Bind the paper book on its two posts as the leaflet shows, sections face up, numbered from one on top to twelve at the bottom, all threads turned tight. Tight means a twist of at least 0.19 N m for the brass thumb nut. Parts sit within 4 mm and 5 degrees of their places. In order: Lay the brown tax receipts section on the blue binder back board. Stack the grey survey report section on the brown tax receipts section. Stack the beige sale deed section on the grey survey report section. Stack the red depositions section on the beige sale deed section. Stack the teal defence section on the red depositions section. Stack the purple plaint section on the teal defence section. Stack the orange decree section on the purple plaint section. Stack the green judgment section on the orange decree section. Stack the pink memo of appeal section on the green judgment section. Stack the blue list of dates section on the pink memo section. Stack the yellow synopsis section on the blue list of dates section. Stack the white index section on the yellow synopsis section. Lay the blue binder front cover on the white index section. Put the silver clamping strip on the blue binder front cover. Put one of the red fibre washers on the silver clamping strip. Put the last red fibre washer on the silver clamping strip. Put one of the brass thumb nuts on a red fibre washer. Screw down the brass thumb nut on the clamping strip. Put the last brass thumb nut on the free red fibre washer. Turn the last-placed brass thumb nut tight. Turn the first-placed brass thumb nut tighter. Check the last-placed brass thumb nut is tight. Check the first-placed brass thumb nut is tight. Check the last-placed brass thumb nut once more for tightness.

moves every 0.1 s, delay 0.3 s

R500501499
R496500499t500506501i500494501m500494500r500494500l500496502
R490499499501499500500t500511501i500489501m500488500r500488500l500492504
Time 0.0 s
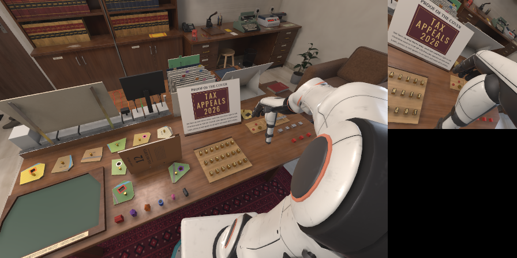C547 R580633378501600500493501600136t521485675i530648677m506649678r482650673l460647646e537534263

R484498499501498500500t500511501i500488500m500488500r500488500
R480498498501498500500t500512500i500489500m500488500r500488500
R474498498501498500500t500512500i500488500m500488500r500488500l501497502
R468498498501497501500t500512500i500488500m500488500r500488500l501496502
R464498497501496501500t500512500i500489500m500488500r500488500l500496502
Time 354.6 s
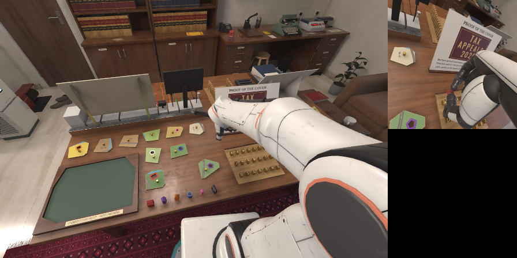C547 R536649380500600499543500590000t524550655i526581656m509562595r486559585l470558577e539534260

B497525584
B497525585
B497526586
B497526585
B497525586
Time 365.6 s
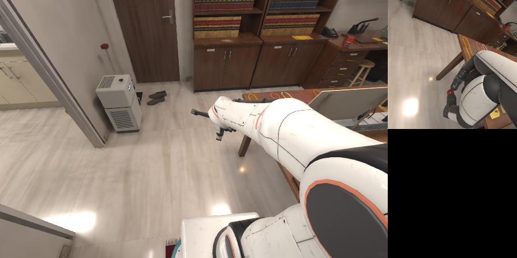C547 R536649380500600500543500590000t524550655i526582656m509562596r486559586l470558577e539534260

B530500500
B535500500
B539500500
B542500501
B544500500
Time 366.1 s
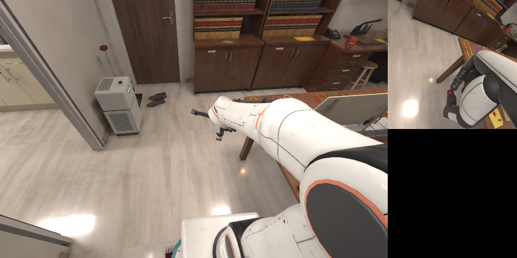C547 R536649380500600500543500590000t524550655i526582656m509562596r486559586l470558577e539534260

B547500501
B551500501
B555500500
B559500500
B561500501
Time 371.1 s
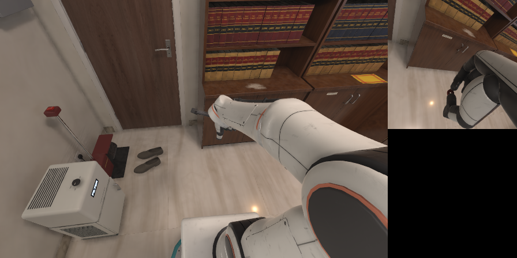C547 R536648380500600500543500590000t524550655i526582656m509562596r486559586l470558577e539532260

B539498449
B544498443
B547498439
B550497434
B554496430
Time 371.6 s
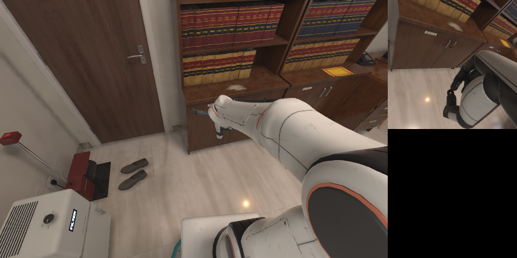C547 R536648381500600500544500590000t524550655i526582656m509562596r486559586l470558577e539532260

B556496426
B558496423
B560496421
B563495418
B563495418
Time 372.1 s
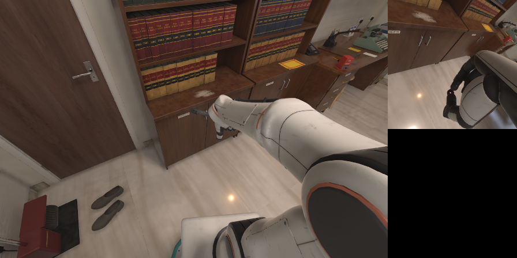C547 R536648380500600500543500590000t524550655i526582656m509562596r486559586l470558577e539532259

B563495417
B563495417
B563495418
B562495418
B562495418
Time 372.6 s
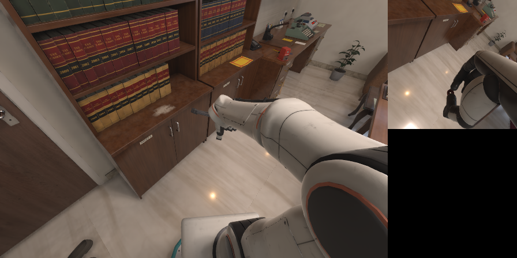C547 R536648380500600500544500590000t524550655i526582656m509562596r486559586l470558577e539532260

B560496421
B558496424
B555496428
B553497430
B550497434
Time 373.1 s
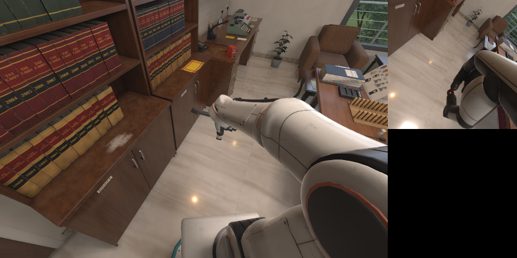C547 R536648380500600500544500590000t524550655i526582656m509562596r486559586l470558577e539532259

B547497439
B543498444
B539499449
B534499455
B529499461
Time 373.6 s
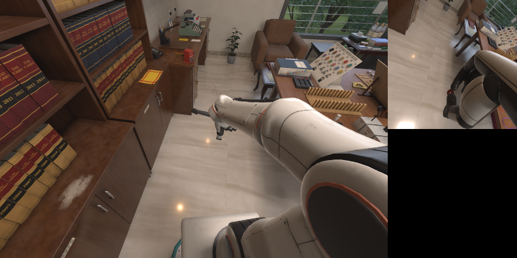C547 R536648380500600500543500590000t524550655i526582656m509562596r486559586l470558577e539532259

B525499467
B520499474
B515500481
B510500488
B504500494
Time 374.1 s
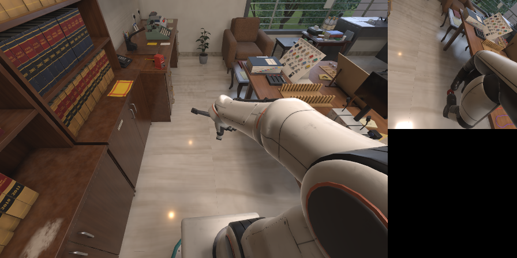C547 R536648380500600500543500590000t524550655i526582656m509562596r486559586l470558577e539532259

hold
hold
hold
hold
B501500500
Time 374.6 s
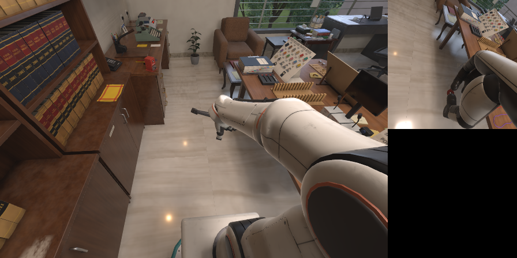C547 R536648380500600500543500590000t524550655i526582656m509562596r486559586l470558577e539532259

B504500500
B510500500
B516500500
B522500500
B527500500
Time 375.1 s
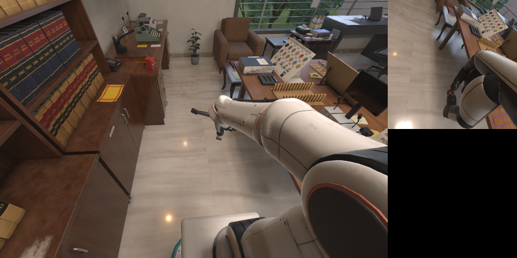C547 R536648380500600500543500590000t524550655i526582656m509562596r486559586l470558577e539532259

B532501500
B538501500
B543500500
B548500500
B551501500
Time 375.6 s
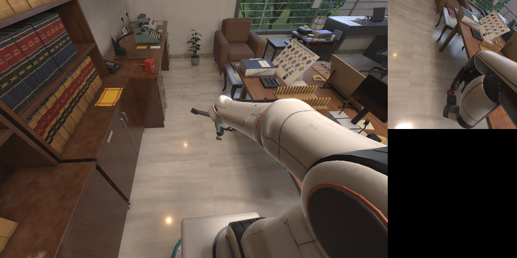C547 R536648380500600500543500590000t524550655i526582656m509562596r486559586l470558577e539532258

B556501501
B559500501
B562500500
B565501500
B567501500
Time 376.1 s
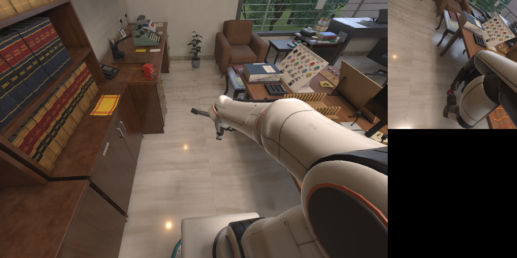C547 R536648380500600500544500590000t524550655i526582656m509562596r486559586l470558577e539532256

B570501500
B571500500
B573500500
B573501500
B573501501
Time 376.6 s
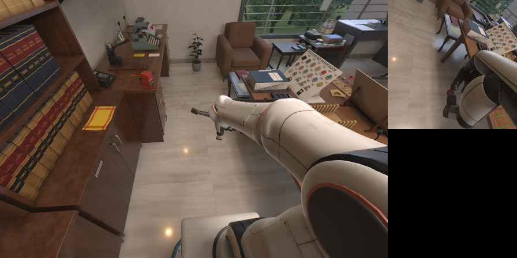C547 R536648380500600500544500590000t524550655i526582656m509562596r486559586l470558577e539532256

B573501501
B571501500
B571501500
B568501500
B566500500
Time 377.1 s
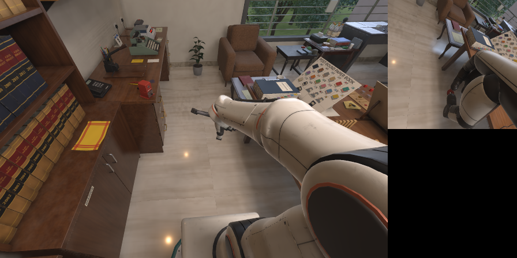C547 R536648380500600500544500590000t524550655i526582656m509562596r486559586l470558577e539532256

B563500500
B561500500
B557501500
B553501501
B550501501
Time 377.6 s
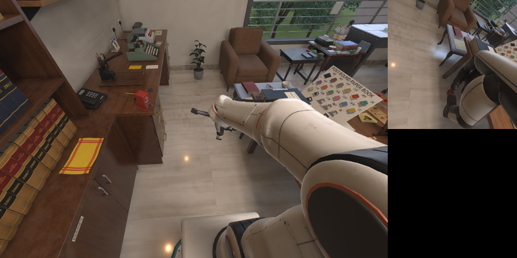C547 R536648380500600500544500590000t524550655i526582656m509562596r486559586l470558577e539532256

B545500500
B540500500
B534500500
B529500500
B524500500
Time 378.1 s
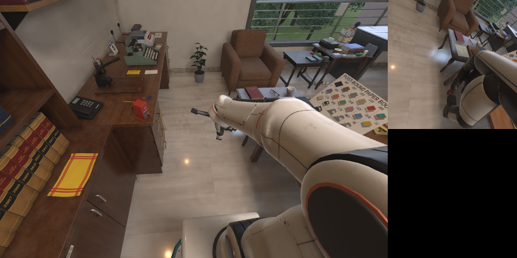C547 R536648380500600500544500590000t524550655i526582656m509562596r486559586l470558577e539532257

B519501500
B513501500
B507500500
B503500499
B503502494
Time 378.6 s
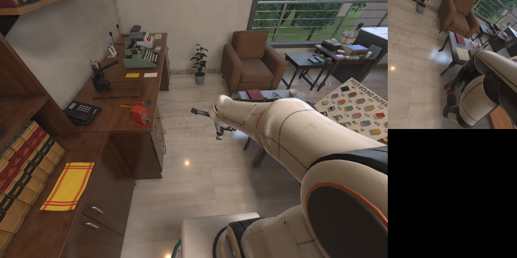C547 R536648380500600500543500590000t524550655i526582656m509562596r486559586l470558577e539532258

B507504488
B511507481
B515510475
B519512468
B523513461
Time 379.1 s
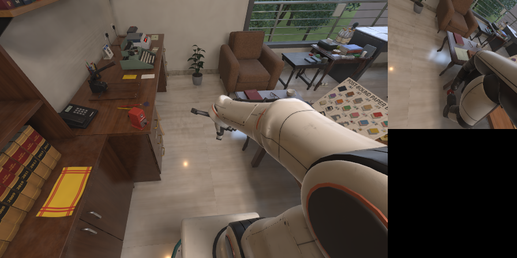C547 R536648380500600500543500590000t524550655i526582656m509562596r486559586l470558577e539532259

B526515455
B529517450
B533520444
B536521440
B539522435
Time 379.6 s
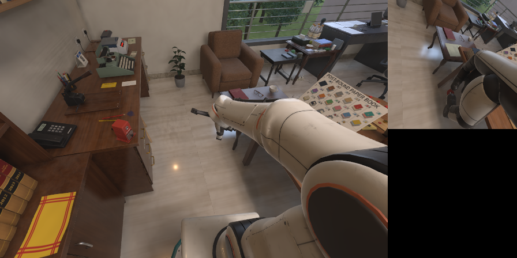C547 R536648380500600500543500590000t524550655i526582656m509562596r486559586l470558577e540532258

B541523431
B543524428
B546525424
B548526421
B548527419
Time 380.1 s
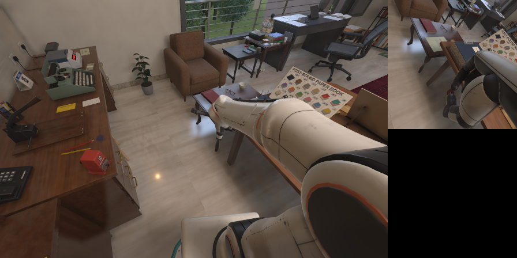C547 R536648380500600500543500590000t524550655i526582656m509562596r486559586l470558577e540532257

B549527418
B550527418
B550527416
B549527417
B550527417
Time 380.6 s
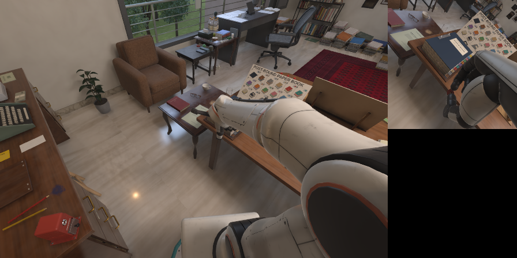C547 R536648381500600500544500590000t524550655i526582656m509562596r486559586l470558577e541532257

B549526420
B548526420
B546526422
B544525426
B542523430
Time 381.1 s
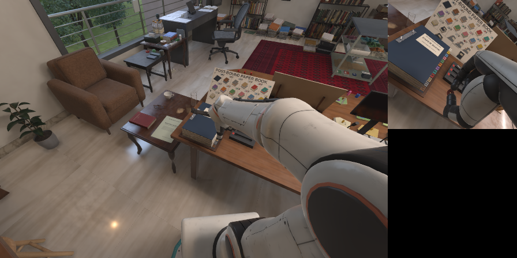C547 R536648380500600500544500590000t524550655i526582656m509562596r486559586l470558577e541532257

B540522433
B537521437
B534520443
B531519447
B527516453
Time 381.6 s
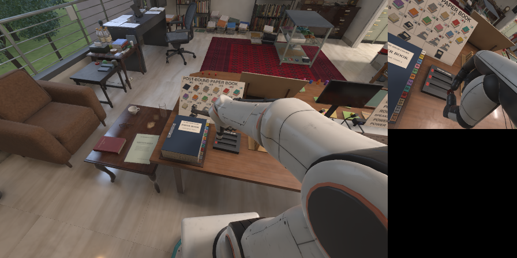C547 R536648380500600500543500590000t524550655i526582656m509562596r486559586l470558577e540532257

B524514459
B520512466
B517510472
B513508478
B509506485
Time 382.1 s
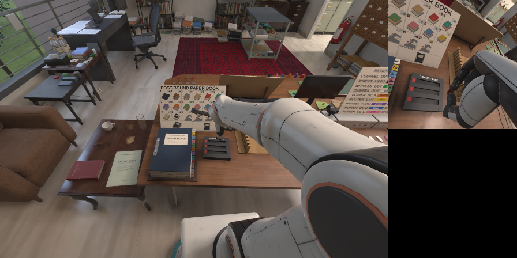C547 R536648380500600500543500590000t524550655i526582656m509562596r486559586l470558577e540532258

B505503491
hold
hold
hold
hold
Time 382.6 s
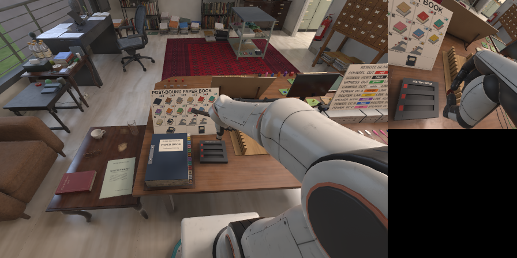C547 R536648380500600500544500590000t524550655i526582656m509562596r486559586l470558577e539532259

R490496500500501500500
R478493499500504500500
R463497495500510500500
R451503491500515500500i501497499
R443508488499518500500t500503499r500500499
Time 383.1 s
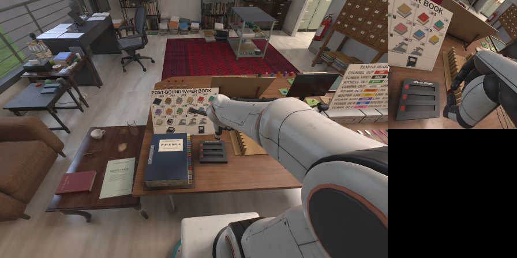C547 R533647380500600500545500589000t524550655i526582656m509562596r486559586l470558577e539532259

R439513486499520500500i501496499m500500499l500500499
R440516485499520501500t500504498m500501498r500501498l500500498
R441516484498519501500m500501497r500501497
R441517484498519501500i500496498m500501497l501501498
R440517484498520502500
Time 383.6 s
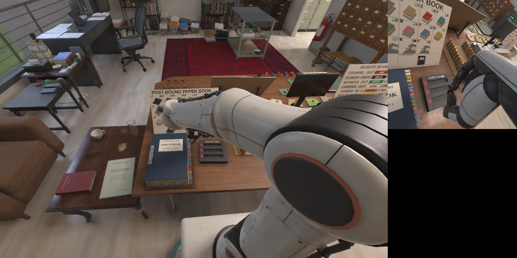C547 R504650375501600502571498570000t524550655i526581657m509562596r486559585l469558577e534532271

R441518484498520502500
R442520485498520501500
R443524488499520501500
R444527490499519502500
R454528494498517502500
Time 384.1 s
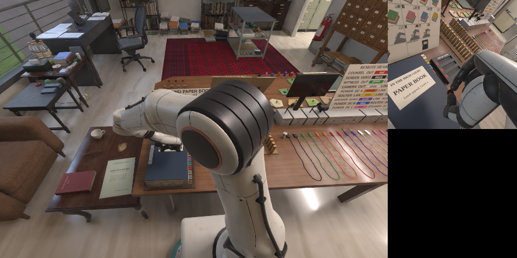C547 R472659367501600501592498539001t524550655i526581657m510563592r486560582l470559575e512540289

R464528498499514502500
R478521500499509503500
R490510501499505503500
R497502501
R500500500
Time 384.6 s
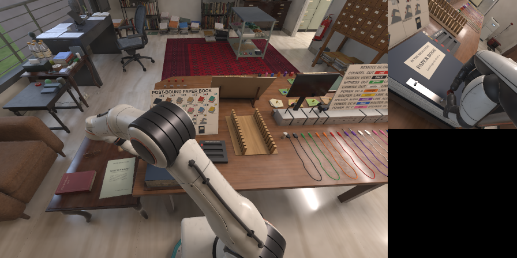C547 R447674363502600501600498507001t524550655i526581657m510563592r486560582l470559574e488558302

Rr499501499
Rt500503499i501497498m500499501r499500500l500500501
Rm500499502r500499502l500499502
Rm500499503
Rr500499502l501499502
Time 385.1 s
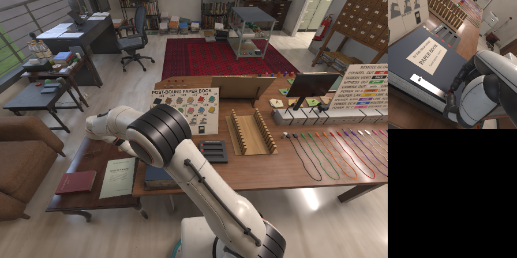C547 R445676364500600500600500505001t524550655i526581657m510563592r486560582l469559574e485561304

R502498499
hold
hold
Rm499500501r500500501
hold
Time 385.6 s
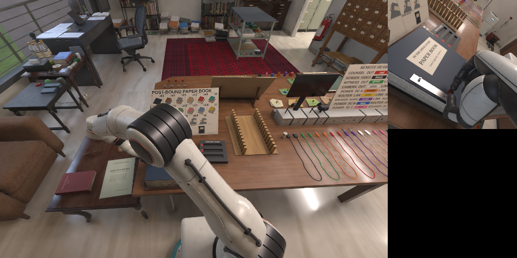C547 R446675364500600500600500505000t524550655i526581656m510562595r486558585l469557577e486561303

R501500499
R501503499
R501506498
R500505498
R500503499
R501504500
R501504500
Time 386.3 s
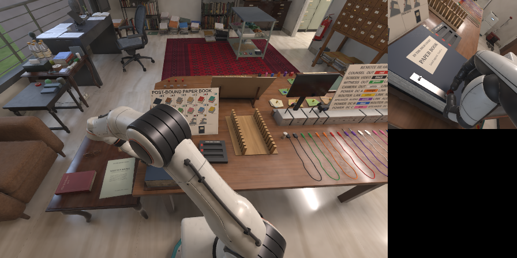C547 R446677363500600500600500505000t524550655i526581656m509562596r486559586l469557577e485561304

R501502499
hold
hold
R501502499
R501505499
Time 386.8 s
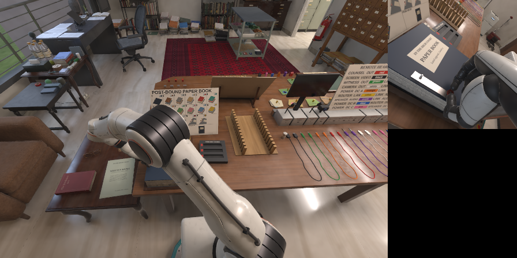C547 R446679363500600500600500505000t524550655i526581656m509562596r486559586l469557577e485562304

R501506499
R501505499t500502499i500498499
R501503499t500501500i500499500
Rt500499500i500501500
Rt500498500i500502500
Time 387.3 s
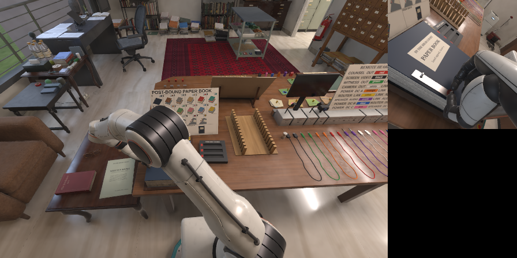C547 R446682363500600500600500505000t524550655i526581656m509562596r486559586l469557577e484563305

Rt500497500i500503500
Rt500495500i499506500m500500503r500500503l500500502
Rm500501505
Rm500501505r500500503l500500502
Rm500500503r500500503l500500502
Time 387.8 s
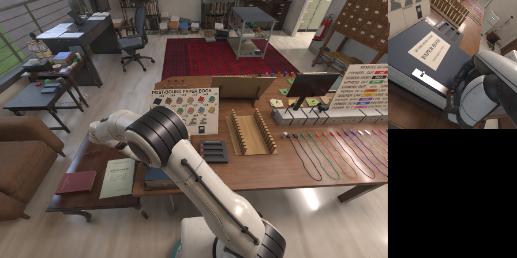C547 R446682363500600500600500505004t524548655i526584656m509562596r486559586l469557578e484563305

Rm500500503r500500503l500500502
R501496500m500500503r500500503l501500502
R503482500m500500503r500499502l501500502
R507465501i500501500r500499502
R516455502l500499502
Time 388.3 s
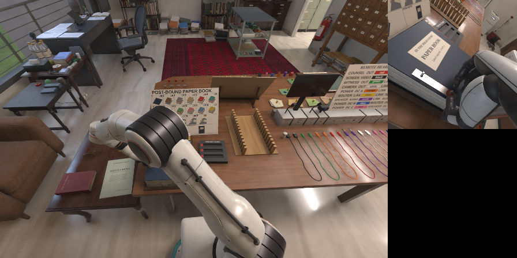C547 R446682363500600500600500505009t524544655i525589656m509562603r486558591l469557581e484563305

R526452504500498500500m500500501
R538459506500491499500l501499501
R547469507500484499500t500499499i499500500
R554479509500480499500
R557486510501478499500
